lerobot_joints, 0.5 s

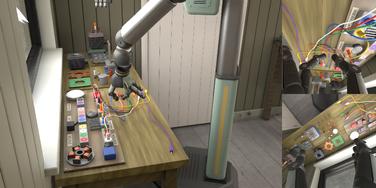R joints 128 -2 -118 79 -68 42 80, 546 39 454, 0 0 -100, 0 100 0, 126, tips 0 -75 145, 23 74 147, 0 74 147, -23 74 147. L joints 29 92 -72 108 -33 4 -48, 350 449 107, 19 -31 -93, 86 51 1, 14, tips 0 16 145, 23 -101 130, 0 -15 147, -23 -102 129. Torso joints 909. Base. Camera -32 1587 686, 22 -88 -43, -97 -24 -1
{"right_j1.pos": 127.5, "right_j2.pos": -2.2, "right_j3.pos": -118.4, "right_j4.pos": 79.1, "right_j5.pos": -68.1, "right_j6.pos": 42.3, "right_j7.pos": 80.1, "right_grip.pos": 100, "right_thumb_x.pos": 0.0, "right_thumb_y.pos": -75.3, "right_thumb_z.pos": 145.1, "right_index_x.pos": 23.0, "right_index_y.pos": 73.6, "right_index_z.pos": 146.7, "right_middle_x.pos": 0.0, "right_middle_y.pos": 73.6, "right_middle_z.pos": 146.7, "right_ring_x.pos": -23.0, "right_ring_y.pos": 73.6, "right_ring_z.pos": 146.7, "left_j1.pos": 28.6, "left_j2.pos": 92.0, "left_j3.pos": -72.2, "left_j4.pos": 108.2, "left_j5.pos": -32.9, "left_j6.pos": 4.5, "left_j7.pos": -48.0, "left_grip.pos": 11, "left_thumb_x.pos": 0.0, "left_thumb_y.pos": 16.3, "left_thumb_z.pos": 145.1, "left_index_x.pos": 23.0, "left_index_y.pos": -101.3, "left_index_z.pos": 130.4, "left_middle_x.pos": 0.0, "left_middle_y.pos": -15.1, "left_middle_z.pos": 146.5, "left_ring_x.pos": -23.0, "left_ring_y.pos": -102.4, "left_ring_z.pos": 129.1, "t1.pos": 908.7, "forward.pos": 0.0, "left.pos": 0.0, "turn_left.pos": 0.0}

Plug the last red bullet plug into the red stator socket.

{"right_j1.pos": 127.4, "right_j2.pos": -2.2, "right_j3.pos": -118.3, "right_j4.pos": 79.2, "right_j5.pos": -68.1, "right_j6.pos": 42.1, "right_j7.pos": 80.2, "right_grip.pos": 100, "right_thumb_x.pos": 0.0, "right_thumb_y.pos": -75.3, "right_thumb_z.pos": 145.1, "right_index_x.pos": 23.0, "right_index_y.pos": 73.6, "right_index_z.pos": 146.8, "right_middle_x.pos": 0.0, "right_middle_y.pos": 73.6, "right_middle_z.pos": 146.8, "right_ring_x.pos": -23.0, "right_ring_y.pos": 73.6, "right_ring_z.pos": 146.8, "left_j1.pos": 37.2, "left_j2.pos": 75.0, "left_j3.pos": -73.6, "left_j4.pos": 113.0, "left_j5.pos": -43.2, "left_j6.pos": -13.0, "left_j7.pos": -37.1, "left_grip.pos": 11, "left_thumb_x.pos": 0.0, "left_thumb_y.pos": 16.7, "left_thumb_z.pos": 145.2, "left_index_x.pos": 23.0, "left_index_y.pos": -102.9, "left_index_z.pos": 128.9, "left_middle_x.pos": 0.0, "left_middle_y.pos": -14.8, "left_middle_z.pos": 146.4, "left_ring_x.pos": -23.0, "left_ring_y.pos": -102.5, "left_ring_z.pos": 129.0, "t1.pos": 910.3, "forward.pos": 0.0, "left.pos": 0.0, "turn_left.pos": 0.0}
